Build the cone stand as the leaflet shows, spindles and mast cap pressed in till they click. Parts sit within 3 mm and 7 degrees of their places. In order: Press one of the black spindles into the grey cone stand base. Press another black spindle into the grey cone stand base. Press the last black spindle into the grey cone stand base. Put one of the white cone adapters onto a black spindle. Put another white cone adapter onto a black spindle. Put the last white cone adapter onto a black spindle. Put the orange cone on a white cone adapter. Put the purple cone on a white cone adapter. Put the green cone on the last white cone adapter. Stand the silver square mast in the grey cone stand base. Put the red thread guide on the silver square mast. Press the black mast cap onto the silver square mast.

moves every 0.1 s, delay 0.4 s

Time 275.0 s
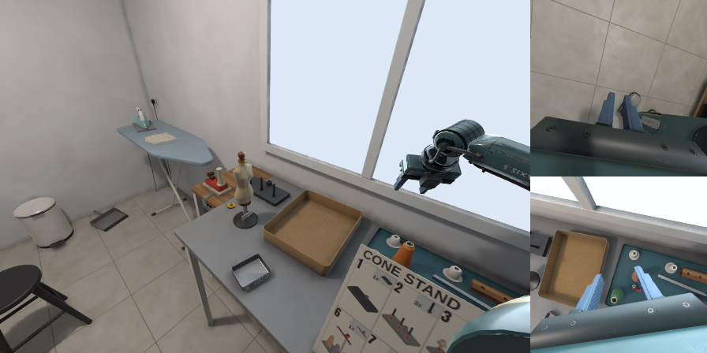C531 R605588376511589545597501474055e625546281 L415744208494597521566488574015e437618189

B458468445
B457468444
B459469446
B462471450
B469475458
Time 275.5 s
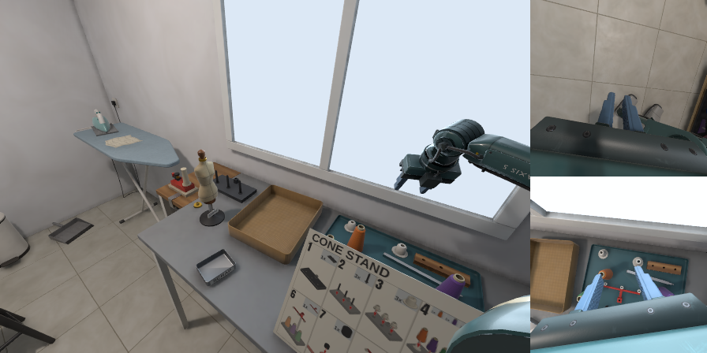C531 R605588376512589545596501474055e625546281 L415744207494598521566488574015e437618189

B476480467
B483486476
B492494488
hold
hold
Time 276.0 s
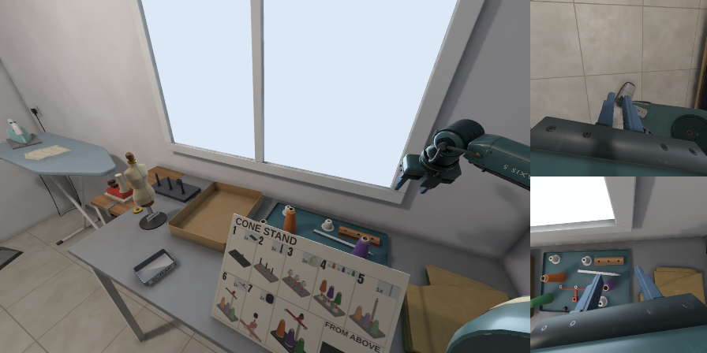C531 R605588376511589545597501474055e624546281 L414744208494597522566488574015e436618189

hold
hold
hold
hold
R493507499500497500500
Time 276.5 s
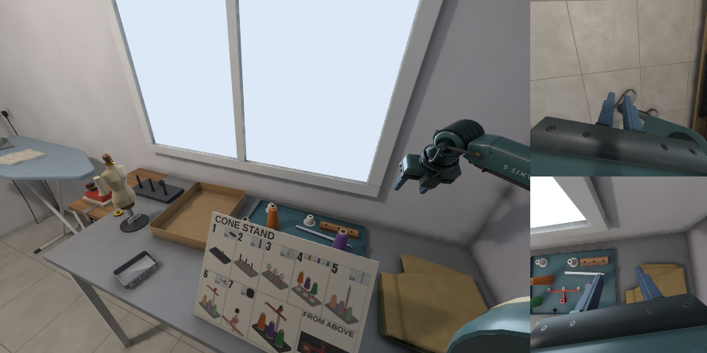C531 R605588376511589545597501474055e625546281 L415744207494598521566488574015e437618189

R486514497500493500500
R478522495499488500500
R472527494498484500500
R469530494499482500500
R469530494499481500500
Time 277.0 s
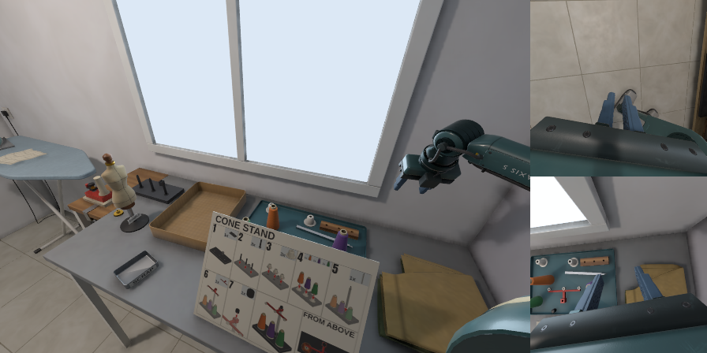C531 R604589376511589545597501475055e625546281 L415744208494597521566488574015e437618189

R471528494499481500500
R473526494498481500500
R474525494499481500500
R474525494499481500500
R474526493499480499500
